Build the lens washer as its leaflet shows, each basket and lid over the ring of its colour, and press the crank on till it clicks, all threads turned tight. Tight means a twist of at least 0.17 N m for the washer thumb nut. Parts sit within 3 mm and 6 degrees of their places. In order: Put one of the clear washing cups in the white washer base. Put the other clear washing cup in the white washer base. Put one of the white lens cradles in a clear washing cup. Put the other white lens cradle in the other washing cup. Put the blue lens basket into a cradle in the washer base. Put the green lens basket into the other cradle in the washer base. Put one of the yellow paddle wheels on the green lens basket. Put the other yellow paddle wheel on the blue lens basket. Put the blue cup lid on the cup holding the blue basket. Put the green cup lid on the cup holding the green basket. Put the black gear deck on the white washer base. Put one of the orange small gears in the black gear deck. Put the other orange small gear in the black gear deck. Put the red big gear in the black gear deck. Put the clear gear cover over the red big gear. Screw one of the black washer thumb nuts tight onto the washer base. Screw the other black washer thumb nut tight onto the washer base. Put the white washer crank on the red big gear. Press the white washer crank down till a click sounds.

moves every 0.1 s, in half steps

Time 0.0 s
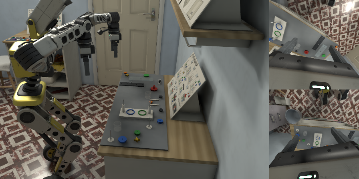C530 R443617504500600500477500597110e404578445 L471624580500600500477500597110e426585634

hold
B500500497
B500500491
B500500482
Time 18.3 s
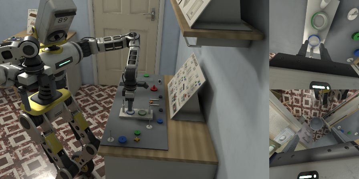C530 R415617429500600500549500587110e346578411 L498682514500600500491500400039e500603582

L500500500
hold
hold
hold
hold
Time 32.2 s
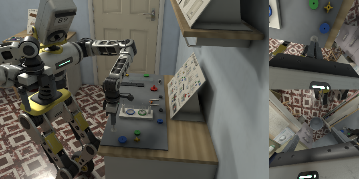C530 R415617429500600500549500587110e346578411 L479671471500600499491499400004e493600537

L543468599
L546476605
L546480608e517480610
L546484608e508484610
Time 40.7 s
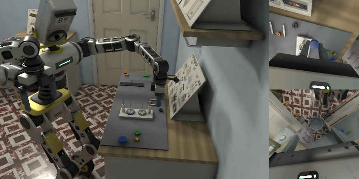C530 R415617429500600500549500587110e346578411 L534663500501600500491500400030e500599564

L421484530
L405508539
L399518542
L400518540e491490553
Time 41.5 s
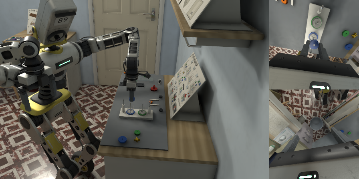C530 R415617429500600500549500587110e346578411 L499666514501600500491500400030e498595584

L492512503
hold
hold
hold
L500502500
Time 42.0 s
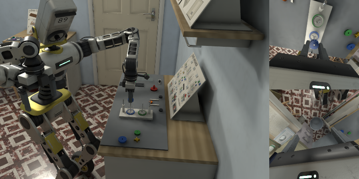C530 R415617429500600500549500587110e346578411 L498668514500600500491500400030e498596584

L500504500
L500508500
L500510500
L500510500
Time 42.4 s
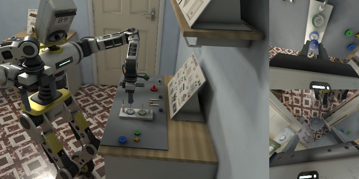C530 R415617429500600500549500587110e346578411 L498669514500600500491500400030e499597584

L500510500
L500512500
L500512500
L500512500
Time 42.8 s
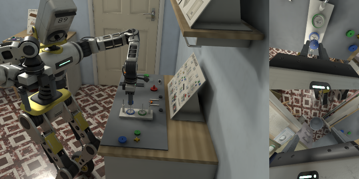C530 R415617429500600500549500587110e346578411 L498672514500600500491500400030e499598584

L500512500
L500510500
L500510500
L500512500
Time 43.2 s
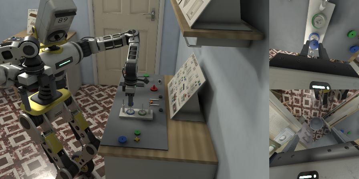C530 R415617429500600500549500587110e346578411 L498674514500600500491500400030e499599584

L500512500
L499510499
L499510499
L500512500
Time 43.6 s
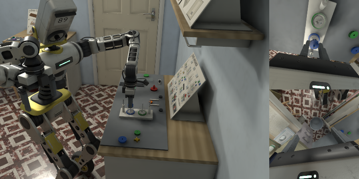C530 R415617429500600500549500587110e346578411 L498677514500600500491500400030e499600583

L500510500
L500506500
hold
hold
L500500500500500500515
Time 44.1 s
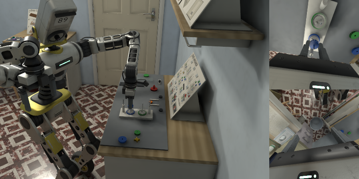C530 R415617429500600500549500587110e346578411 L498678514500600500491500400030e500601583

hold
hold
hold
hold
L500490500
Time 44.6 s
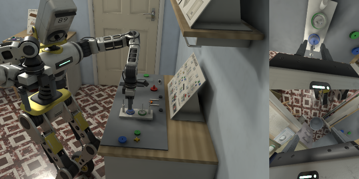C530 R415617429500600500549500587110e346578411 L498678514500600500491500400045e500601583

L500474500
L501456493500496500500
L504438482500488500503
L509450462501478501500
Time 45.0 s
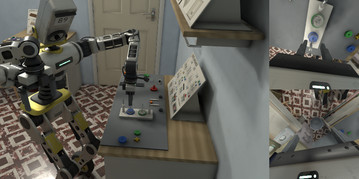C530 R415617429500600500549500587110e346578411 L498669512500600500496500400048e499597582

L516480437501466501500e504482438
L519512416500450500500
L522532402500434500500
L525544396500430500500
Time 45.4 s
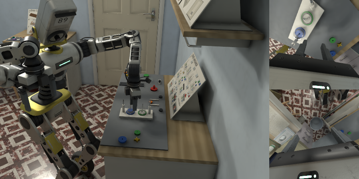C530 R415617429500600500549500587110e346578411 L502669495499600500532501405048e500597564

L525548396499436499500
L519548410499452499500
L515548432499472499500
L512544459499486499500
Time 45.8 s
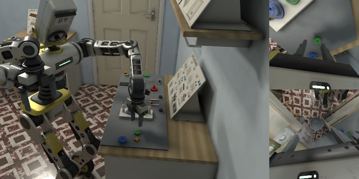C530 R415617429500600500549500587110e346578411 L507680475499600500564501423048e497605544

L507534481
L503520494
hold
hold
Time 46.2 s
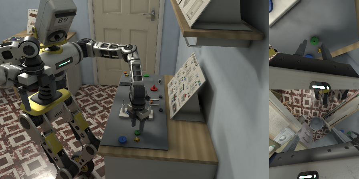C530 R415617429500600500549500587110e346578411 L507684473500600500566500425048e496608541

L501502501
L500510500
L500520500
L500524500
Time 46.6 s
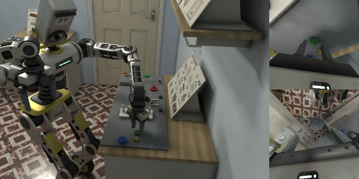C530 R415617429500600500549500587110e346578411 L507687473500600500566500425048e496609540

L500522500
L500518500
L500514500
L500508500
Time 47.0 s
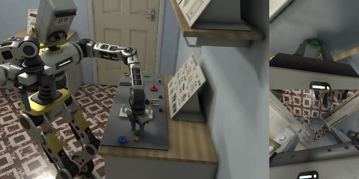C530 R415617429500600500549500587110e346578411 L507691473500600500566500425048e496611540

hold
hold
L500502500500500500474
hold
hold
